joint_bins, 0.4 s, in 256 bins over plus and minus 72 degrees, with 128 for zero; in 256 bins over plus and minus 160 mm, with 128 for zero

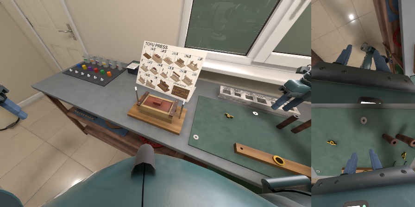R joints 89 91 -84 89 -90 95 12, 363 -568 146, 0 1 -100, -25 -97 -1, 34. L joints 139 91 -118 116 -81 108 52, 328 429 218, 0 -1 -100, 42 -91 0, 60. Torso joints 350. Base. Camera 109 -6 479, 69 -6 -72, -8 -100 0

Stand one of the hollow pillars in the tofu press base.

124 127 130 99 127 126 120 79 128 128 128 128 128 128 128 138 128 128 128 128
